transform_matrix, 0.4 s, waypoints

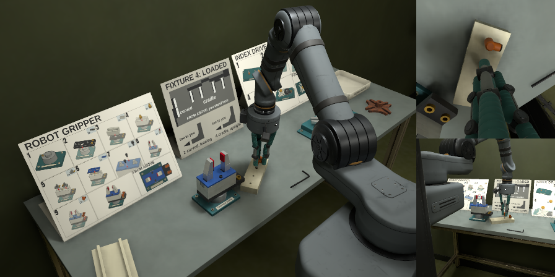R 552 -175 61, 0 0 -100, 1 -100 0, 17. Base. Camera -95 592 884, 61 -52 -59, -65 -76 -1
matrix: 1.000 0.006 0.002 0.552 0.006 -1.000 0.003 -0.175 0.002 -0.003 -1.000 0.061; gripper: 0.017
base: 0.000 0.000 0.000

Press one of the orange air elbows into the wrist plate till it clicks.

matrix: 0.832 0.555 0.007 0.544 0.555 -0.832 0.004 -0.117 0.009 0.000 -1.000 0.093; gripper: 0.009
